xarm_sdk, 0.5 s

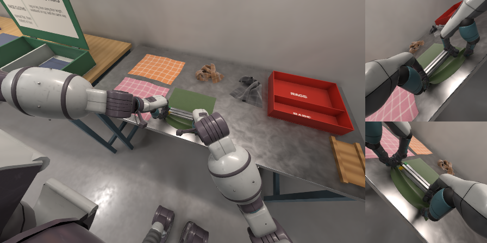R 517 94 21, 3 2 -100, 93 36 3, 20, tips 21 38 153, 30 78 154, 6 79 154. L 499 272 49, 12 -4 -99, -95 27 -13, 0, tips 21 -57 150, 26 -69 154, 5 -66 153. Base. Head 24 57. Camera 197 28 584, 49 22 -84, 41 -91 0
right.set_servo_cartesian([516.6, 94.3, 21.1, 178.0, -0.4, 111.4])
right.set_gripper_position(141)
right.move_thumb(21.2, 38.4, 152.5)
right.move_index(29.9, 77.7, 154.2)
right.move_middle(5.7, 79.3, 154.1)
left.set_servo_cartesian([498.6, 272.3, 49.1, -172.5, -0.5, -106.0])
left.set_gripper_position(0)
left.move_thumb(21.1, -56.6, 149.7)
left.move_index(26.4, -68.7, 153.8)
left.move_middle(5.3, -66.3, 153.0)
base.move(0.0, 0.0, 0.0)
head.move(24.1, 57.4)

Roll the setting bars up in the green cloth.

right.set_servo_cartesian([521.8, 95.5, 18.2, 177.8, -0.3, 111.4])
right.set_gripper_position(0)
right.move_thumb(25.0, 69.3, 142.1)
right.move_index(29.2, 55.7, 147.0)
right.move_middle(6.5, 66.2, 150.5)
left.set_servo_cartesian([499.1, 272.4, 48.9, -172.6, -0.5, -106.0])
left.move_thumb(25.0, -77.1, 140.3)
left.move_index(28.6, -48.4, 144.9)
left.move_middle(6.0, -59.3, 149.7)
head.move(24.0, 57.3)
